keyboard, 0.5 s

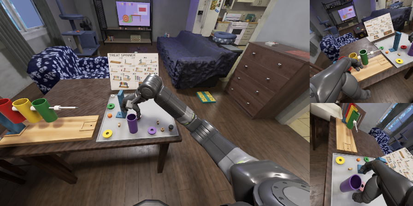R -103 422 388, 0 100 0, -85 0 53, 67, tips 15 6 124, 24 88 125, 6 88 125, -10 41 66, -21 39 60. L -550 303 198, 35 94 5, 12 0 -99, 68, tips 15 -5 124, 24 -88 125, 6 -88 126, -10 -40 66, -21 -39 60. Base. Head -21 37. Camera 580, 2 67 75, 100 -4 0

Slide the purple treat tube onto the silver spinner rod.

R> a3 f38
